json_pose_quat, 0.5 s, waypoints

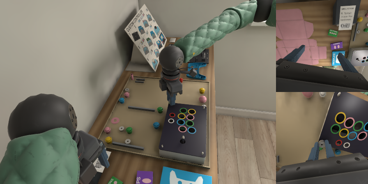R 758 -81 881, 0 0 -100, -73 68 0, 21. L 742 394 1043, 0 0 -100, 0 -100 0, 110. Base. Camera 514 461 1447, 46 -61 -65, -84 -52 -11
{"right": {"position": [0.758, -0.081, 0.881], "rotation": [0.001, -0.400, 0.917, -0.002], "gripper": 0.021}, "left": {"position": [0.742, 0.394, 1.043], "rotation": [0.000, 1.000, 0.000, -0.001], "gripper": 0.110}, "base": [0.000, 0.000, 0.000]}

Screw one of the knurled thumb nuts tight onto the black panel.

{"right": {"position": [0.758, -0.082, 0.872], "gripper": 0.000}, "left": {"rotation": [0.000, 1.000, 0.000, 0.000]}}
